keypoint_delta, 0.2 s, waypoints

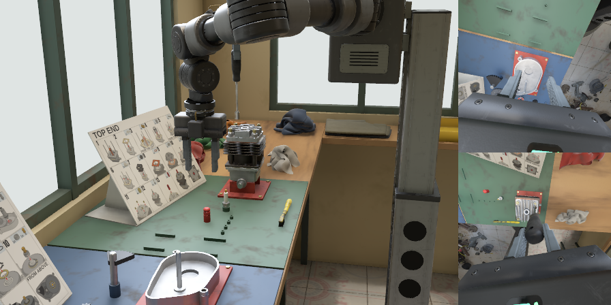R 21 182 1744, 3 100 -1, -7 1 100, 32. L -68 373 1174, 0 100 1, 97 0 -23, 52. Base. Camera 1435, 0 28 96, 100 1 0

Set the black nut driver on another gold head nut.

R507500497508500534498499467 L500500500 B500500500
